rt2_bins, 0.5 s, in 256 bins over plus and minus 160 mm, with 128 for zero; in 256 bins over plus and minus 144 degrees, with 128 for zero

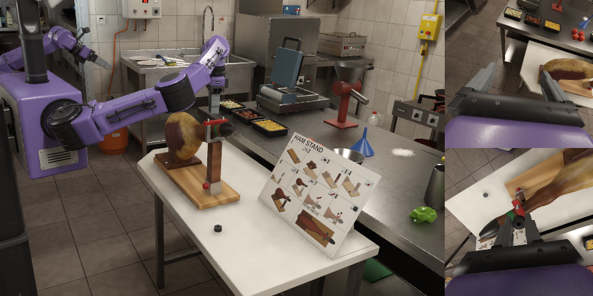R 575 -194 373, 0 0 -100, 39 92 1, 27. L 425 441 435, 82 -1 -58, -1 -100 0, 94. Base. Camera -222 -1269 774, 57 73 -38, 80 -60 4

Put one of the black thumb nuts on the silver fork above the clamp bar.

0 115 134 118 128 130 128 254 128 128 128 128 128 128 1 128 128 128
